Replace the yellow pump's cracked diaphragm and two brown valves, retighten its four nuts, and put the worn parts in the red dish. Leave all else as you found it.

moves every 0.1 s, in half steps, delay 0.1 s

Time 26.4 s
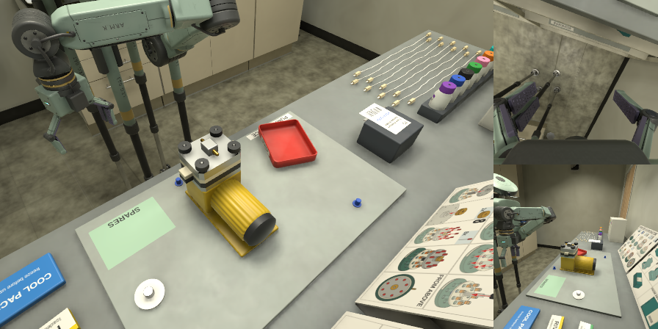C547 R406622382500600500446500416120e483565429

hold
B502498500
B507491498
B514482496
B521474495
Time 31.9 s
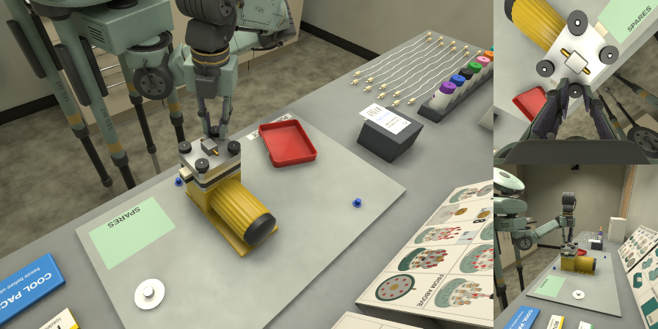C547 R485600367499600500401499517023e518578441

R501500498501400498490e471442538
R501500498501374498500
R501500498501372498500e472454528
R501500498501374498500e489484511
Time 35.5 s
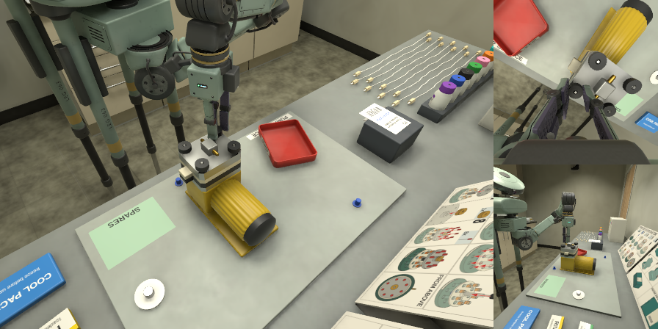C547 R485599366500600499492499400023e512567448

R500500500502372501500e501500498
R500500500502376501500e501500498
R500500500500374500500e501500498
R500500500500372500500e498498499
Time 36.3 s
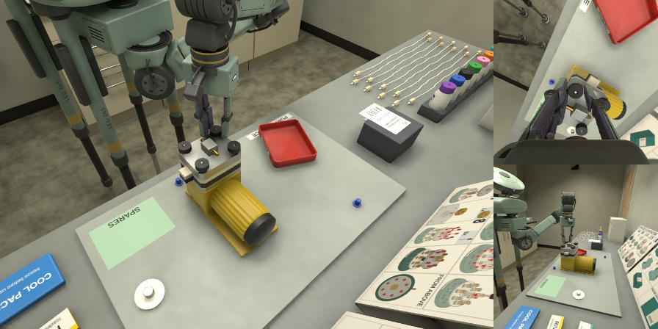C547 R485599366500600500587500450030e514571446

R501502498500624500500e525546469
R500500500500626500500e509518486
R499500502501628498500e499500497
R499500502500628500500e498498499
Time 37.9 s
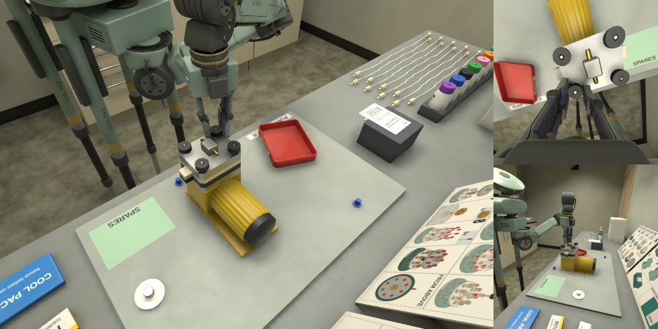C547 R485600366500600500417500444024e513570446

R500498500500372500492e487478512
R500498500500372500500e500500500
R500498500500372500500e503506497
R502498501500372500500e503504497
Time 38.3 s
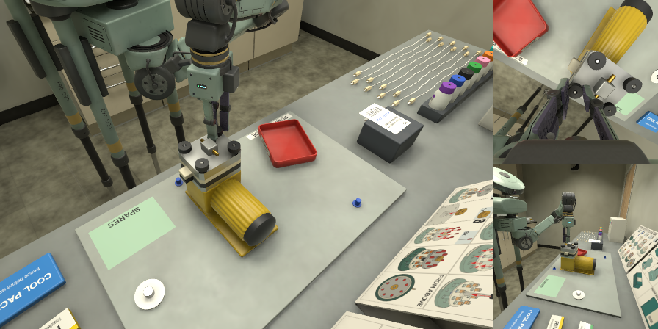C547 R485600366500600500492500400023e512567447

R502498501500372500500e503502499
R502498501500374500500e500498500
R500498500500374500500e497496503
R500498500500374500500e497496503
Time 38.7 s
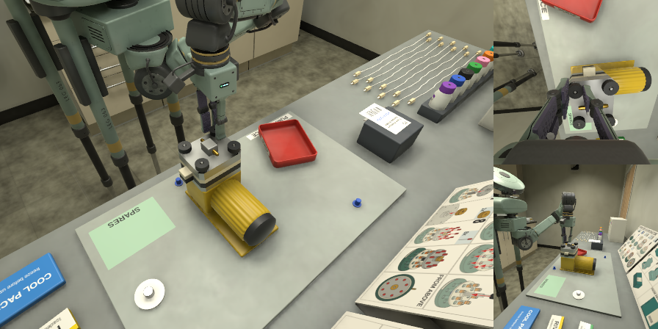C547 R485599366500600500573500432023e512567448

R500498500500382500500e497498501
R500498500500420500500
Re500500500
hold
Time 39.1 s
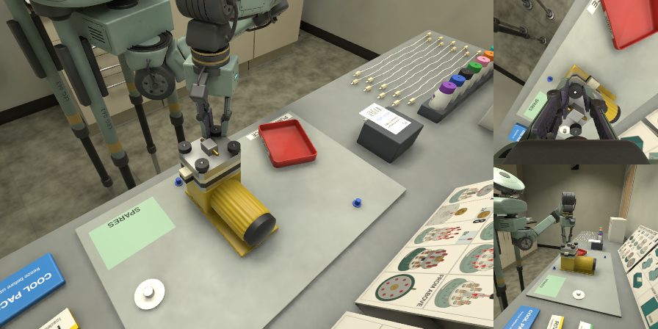C547 R485599366500600500598500482023e511567448

R500498500500500500500
hold
R500498500500508500510
R500498500500550500507
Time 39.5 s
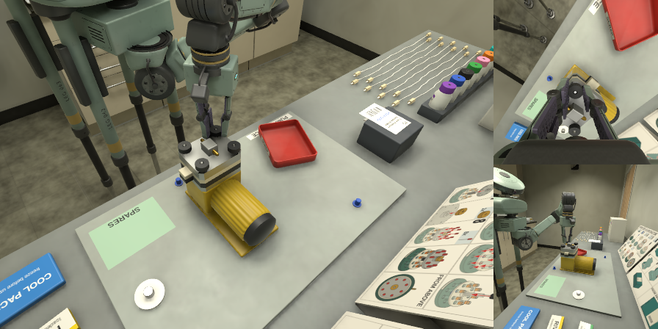C547 R485599366500600500598500480024e512567448

R500498500500596500500
R500502500500622500500
R500502500500628500500e519538471
R500502500501626498500e504508491
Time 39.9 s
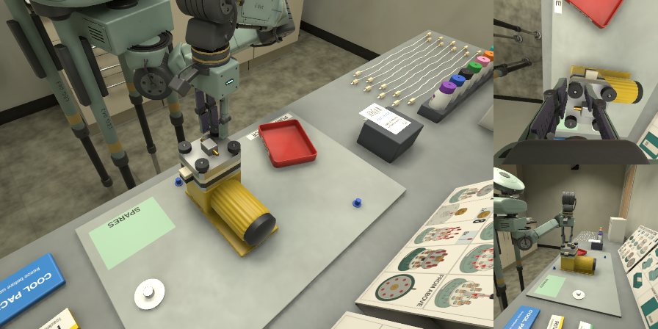C547 R485599366500600499557500418030e518577441

R498500499501626498500e497492501
R498500499500628500500e497494501
R500500500502628501500e497496501
R499500502500628500500e497498501
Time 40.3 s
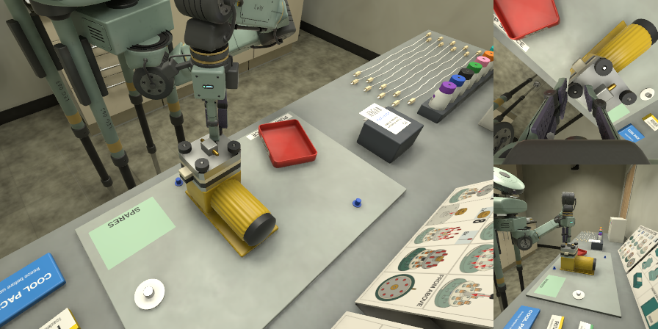C547 R485599366500600500473500404030e517576442

R500500500500628500500e500500500
R500500500500628500500e501500498
R500500500500628500500e501502496
R499500502500628500500e509522482
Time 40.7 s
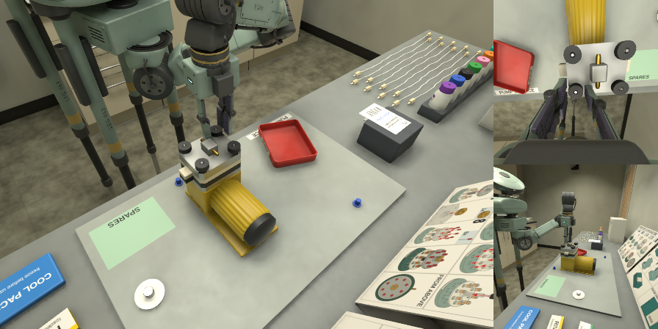C547 R485599366500600500408500462030e517577441

R499500502500610500488e511524483
R500500500500528500500
R500500500500436500500e477452532
R500498500500382500500
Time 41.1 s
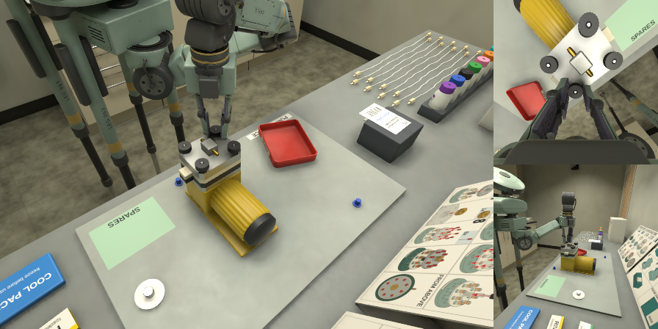C547 R485599366500600500401500485024e517576442

R500498500500372500500
R500498500500372500500e474458522
R502498501500370500492e489482507
R502498501502372501500e498498499
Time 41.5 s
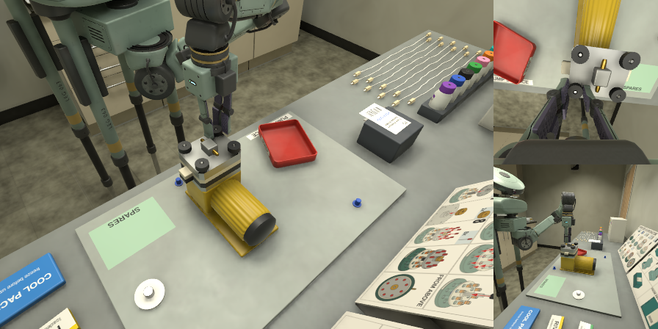C547 R485599366500600499451499413023e512567448

R502498501502374501500e499500497
R502498501500376500500e501500498
R502498501501372498500e501498498
R502498501501372498500e498496499
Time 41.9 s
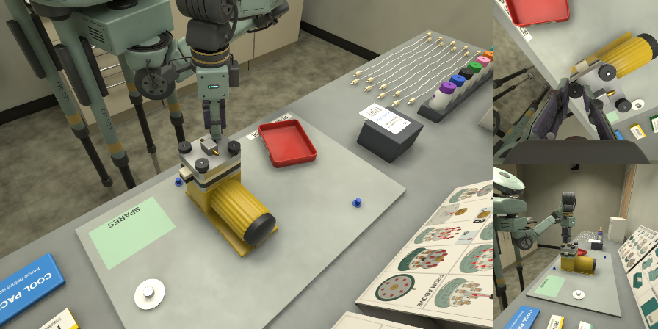C547 R485599366500600499535500406023e512567448

R502498501500370500500e496496500
R502498501500372500500e495494502
R501498503500388500510e501502498
R500500500500472500507
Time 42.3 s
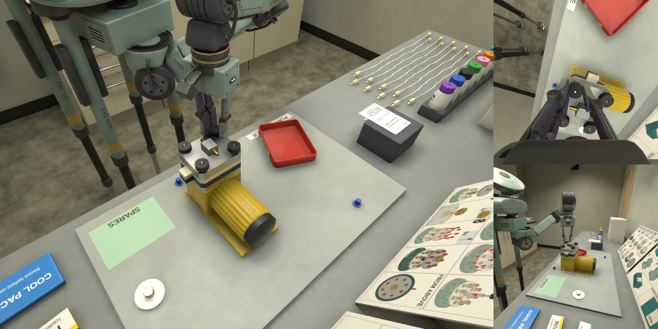C547 R485599366500600500594500467024e512567448

R500500500500564500500
R500502500502618501500
R500500500502626501500e523542468
R498500499500628500500e507514488
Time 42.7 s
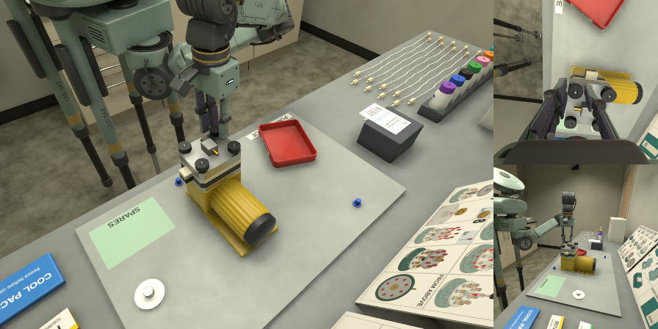C547 R485599366500600500557500418030e517577441

R498500499500626500500e497494501
R498500499500628500500e497494501
R500500500500624500500e497496501
R500500500500628500500e499498502
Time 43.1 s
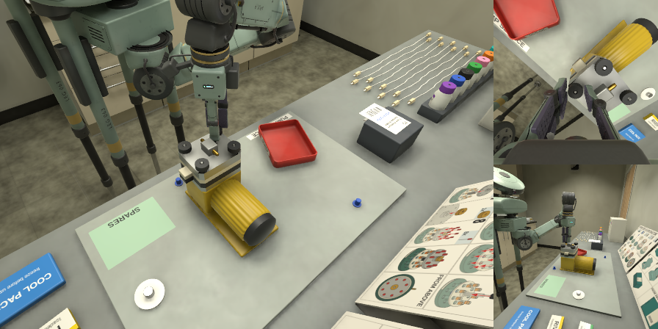C547 R485599366500600500472500404030e517576442

R500500500500626500500e500500500
R500500500500628500500e501502498
R499500502500626500500e503504499
R499500502500626500500e511522483
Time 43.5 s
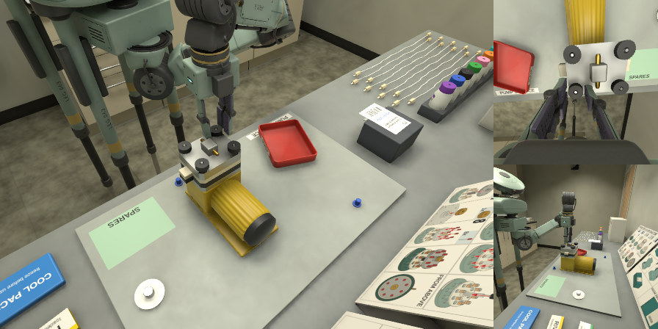C547 R485599366500600500408500461030e517577441

R498500499500610500488e511524481
R501502498500528500500
R500500500500438500500e477454532
R499498502500386500500
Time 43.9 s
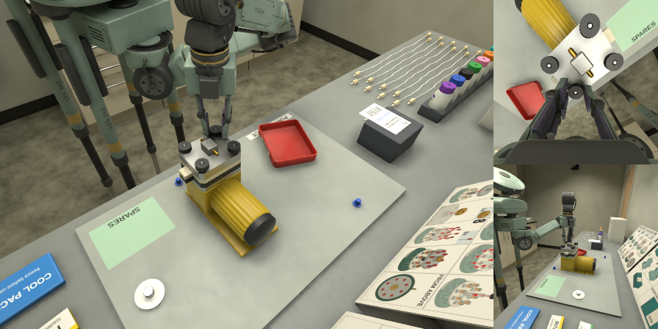C547 R485599366500600500401500484024e517576442

R500498500500374500500
R500498500500374500500e476460523
R500498500500370500500e488482508
R500498500500372500492e498496499
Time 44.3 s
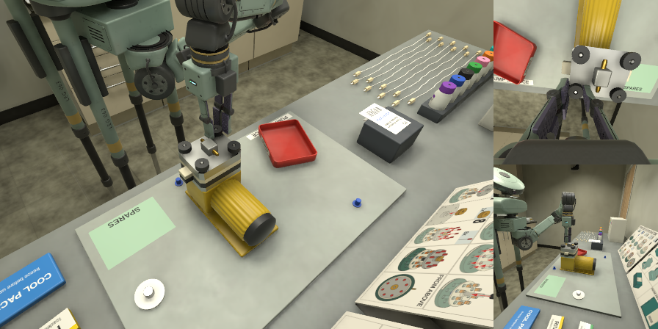C547 R485599366500600500450500413024e512567448

R500498500500372500500e499498497
R500498500500374500500e501500498
R500498500500374500500e499500497
R500498500500374500500e498498499
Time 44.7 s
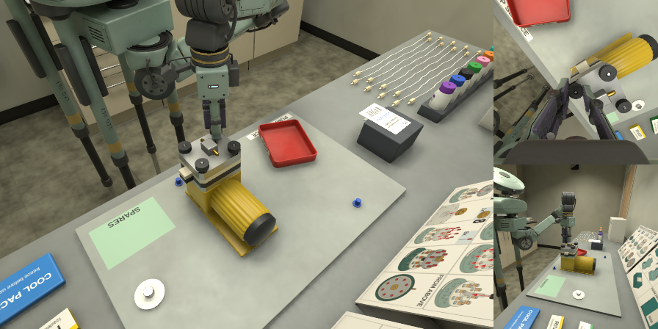C547 R485599366500600500535500406023e512567448

R500498500500370500500e497496501
R500498500500372500500e497494503
R502498501500390500510e501502498
R500498500500474500506
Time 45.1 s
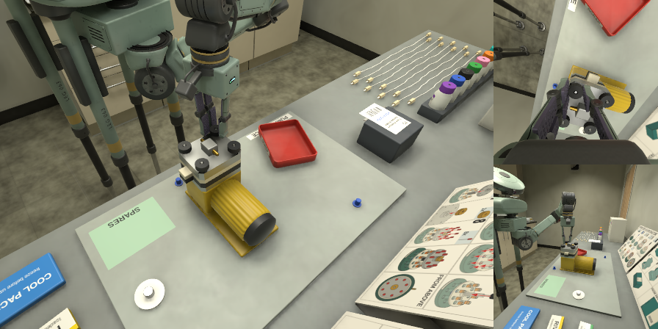C547 R485599366500600500594500466024e512567448

R501498498500564500500
R501500498500616500500
R501502498500626500500e524544471
R500502500500628500500e509516488
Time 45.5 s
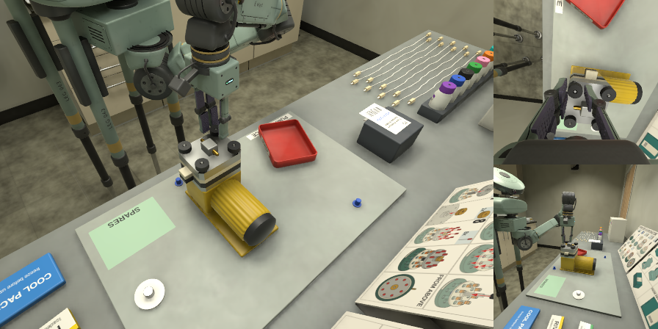C547 R485599366500600500558500418029e517577441

R497500501500628500500e499496502
R497500501500626500500e497494503
R500500500500628500500e497496501
R500500500500628500500e498498499
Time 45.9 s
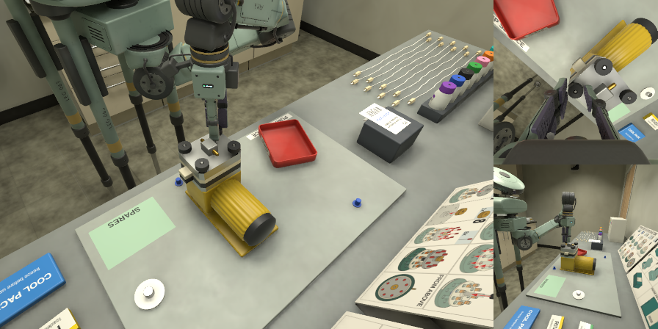C547 R485599366500600500473500404029e517576442

R500500500500628500500e501500498
R499500502500626500500e501502498
R499500502500628500500e501502498
R500500500500628500500e509522482
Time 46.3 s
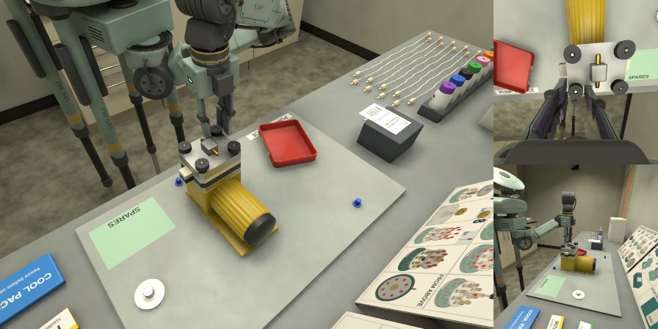C547 R485599367500600500408500461029e517577442

R500500500500620500500e513530477
R500502500500580500500
hold
hold
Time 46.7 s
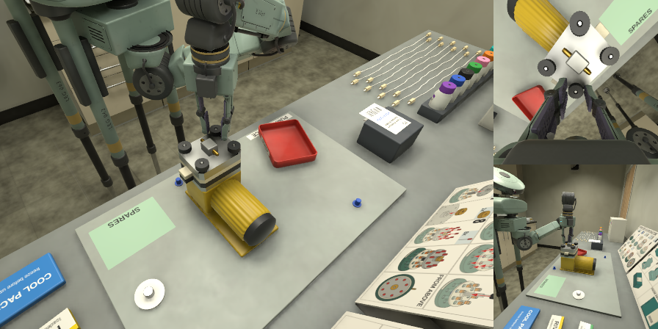C547 R485599367500600500401500517030e519581438

hold
R501500498500450500489e485466522
R501498498500402500500
R500498500500374500500
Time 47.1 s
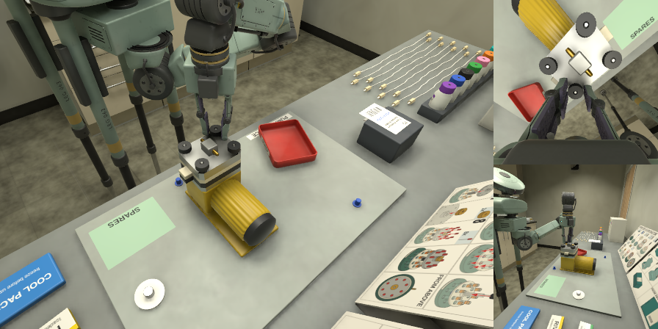C547 R485599366500600500401500485024e517576442

R500498500500372500500
R500498500500372500500e474458524
R500498500500374500491e489482511
R502498501500376500500e497496501
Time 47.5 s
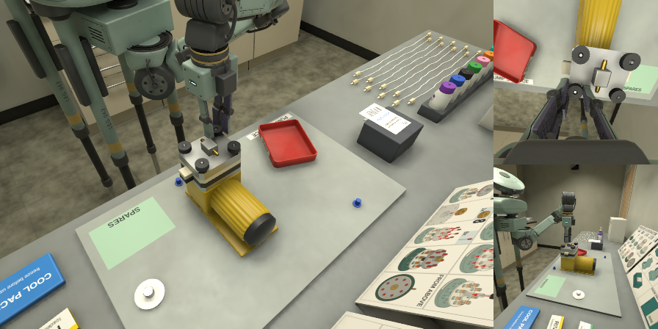C547 R485599366500600500450500413023e512567447

R500498500500372500500e500500500
R500498500500372500500e501502498
R500498500500374500500e500500500
R500498500500372500500e497496501
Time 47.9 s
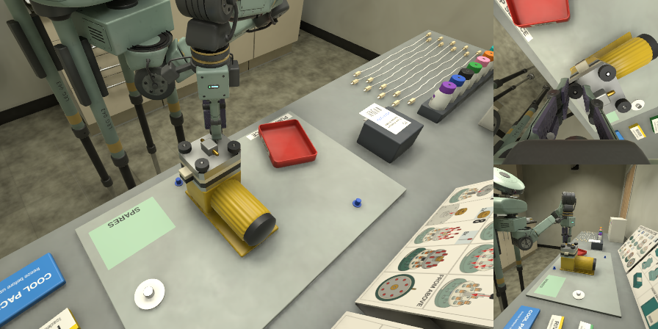C547 R485599366500600500536500407023e512567448

R500498500500374500500e497494501
R500498500500372500500e503504497
R500498500500390500510e503504497
R500498500500472500507
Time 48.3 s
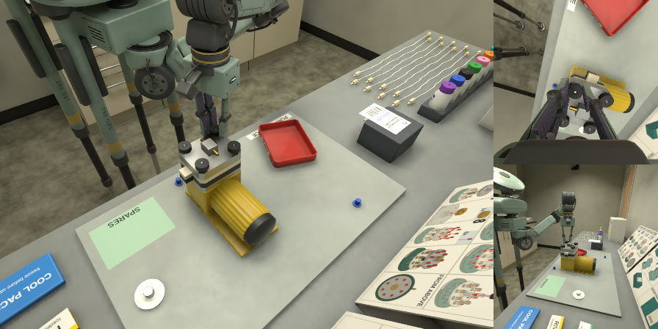C547 R485599366500600500594500467025e512567448

R500498500500564500500
R500502500502616501500
R501502498500626500500e522542470
R498502499500628500500e507514488
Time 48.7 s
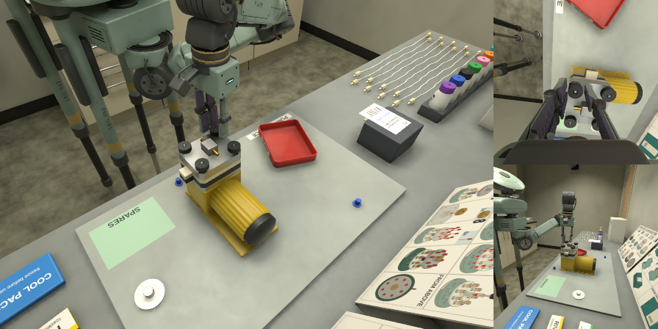C547 R485599366500600500558500418030e517577441

R497500501500628500500e497496501
R500500500500628500500e497496501
R500500500500628500500e497496501
R500500500500628500500e500498500
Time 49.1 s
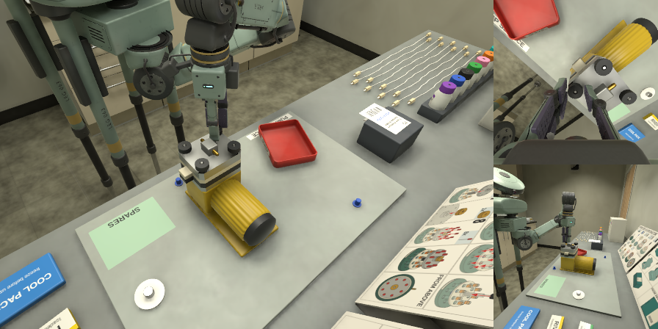C547 R485599366500600500473500404030e517576442

R499500502500628500500e500500500
R500500500500626500500e501502498
R500500500500628500500e501502498
R500498500500626500500e511524483
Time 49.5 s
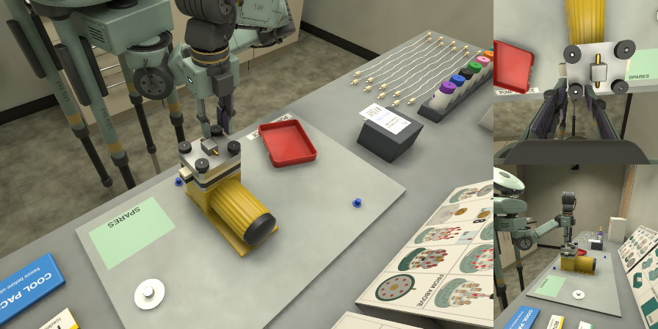C547 R485599366500600500408500462030e517576441

R499500502500610500488e511524483
R500502500500528500500
R500500500500436500500e477452532
R500498500500384500500
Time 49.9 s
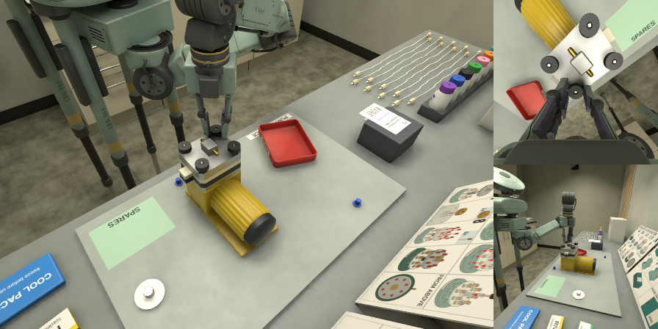C547 R485599366500600500401500484024e517576442

R500498500500374500500
R500498500500372500500e474460522
R500498500500372500491e488482508
R500498500500374500500e498496499
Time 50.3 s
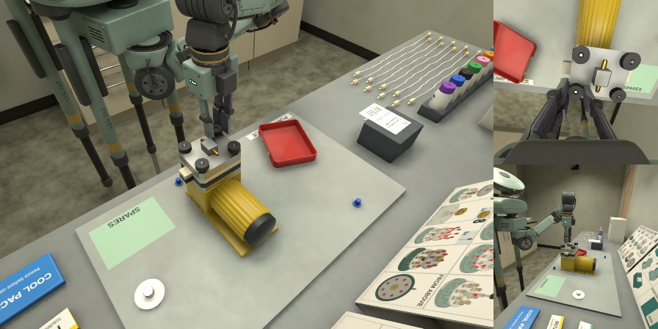C547 R485599366500600500449500414023e512567448

R500498500500372500500e499498497
R500498500500374500500e501500498
R501498498500372500500e499500497
R501498498500374500500e498498499
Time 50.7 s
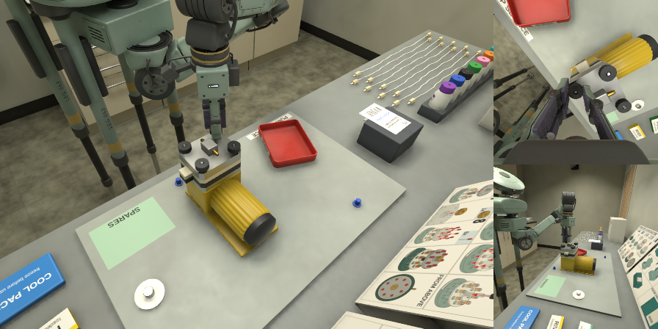C547 R485599366500600500536500407023e512567448

R500498500500372500500e501504496
R502500501500372500500e503504497
R502502501500388500510e503502499
R500500500500472500506
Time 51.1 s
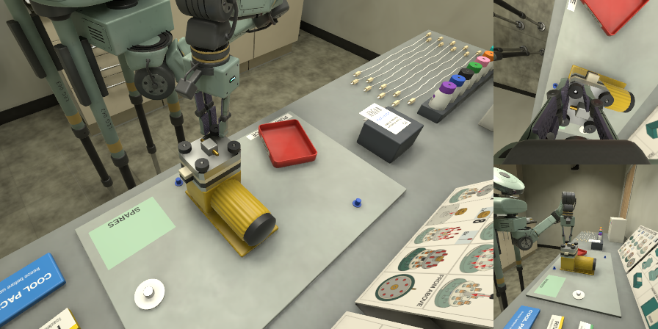C547 R485599366500600500594500466023e512567448

R500500500500564500500
R501502498500616500500
R501502498500628500500e522542470
R500500500500628500500e506514489
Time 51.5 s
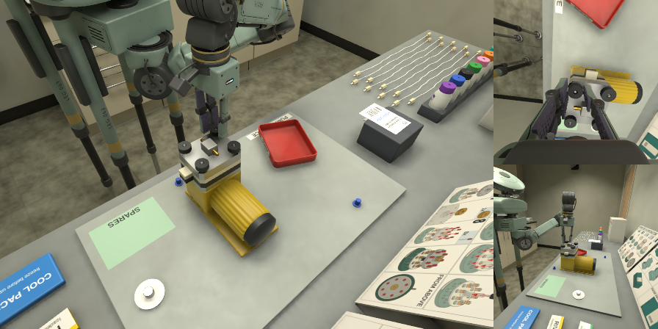C547 R485599366500600500558500418029e517576441

R497498501500612500489e493488506
R500500500500530500500e480462525
R500500500501436498500
R502500501501384498500e472452530
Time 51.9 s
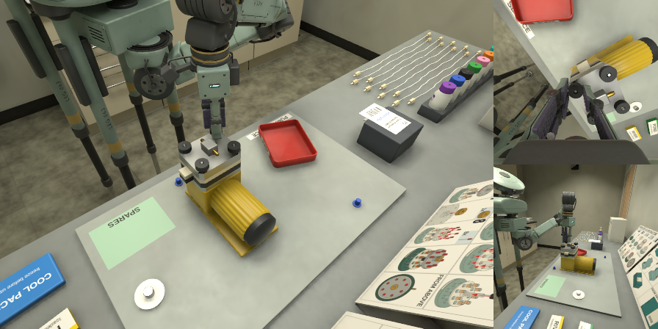C547 R485599366500600500536500407024e514570446

R502500501500372500500e485478516
R500500500500370500500e495494507
R500500500500378500490e493492506
R501498498500418500500e497496503
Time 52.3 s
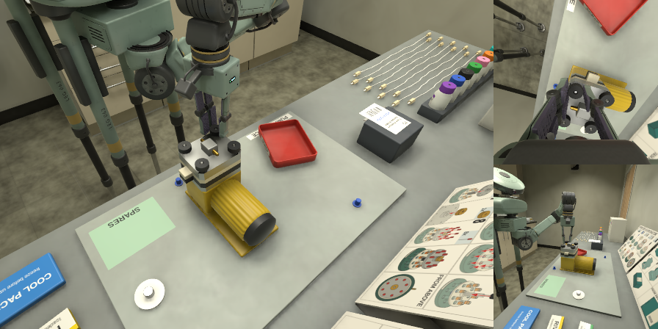C547 R485599366500600500594500467024e511567448

R499494502e503504497
R500494500e505506493
R500494500500498500500e501500496
hold
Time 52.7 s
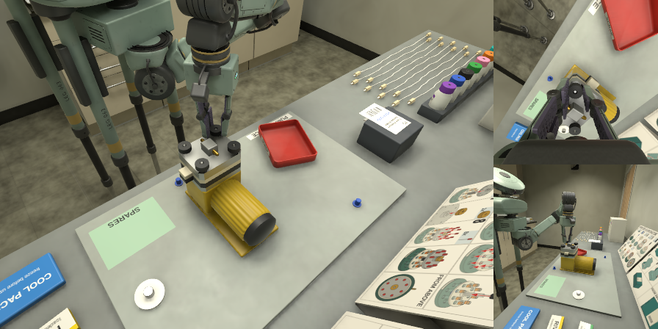C547 R485599366500600500598500482023e512568447

hold
hold
hold
hold
R499472502500502500500
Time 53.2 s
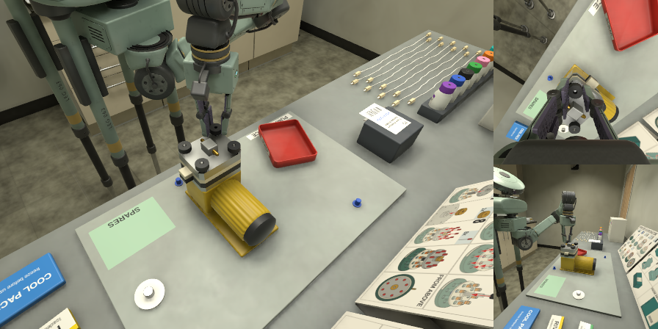C547 R485598366500600500598500482023e512567447

R502448505
R509446521500504500500
R518468539500508500500
R533508566500512500500
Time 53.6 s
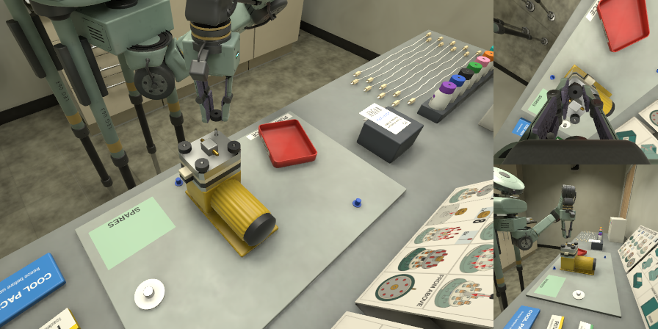C547 R487589370500600500598500479023e511565449

R540546586501514498500
R542580588502514501500e517570596
R536598575502514501500e502558597
R527616559502516501500e488542596
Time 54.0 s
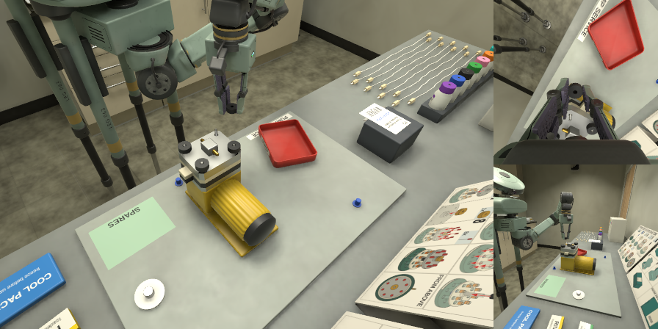C547 R495603387500600500595500469023e514578468

R519620541500516500500e486540576
R512622526500514500500
R509618516500514500500e501550537
R504590508500510500500e493516525
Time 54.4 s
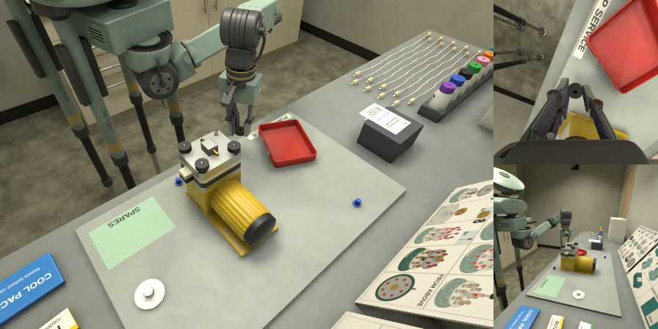C547 R498628393500600500591500459023e512588480

R501560503500508500500e492500514
R500528500
R500512500498502499513
hold
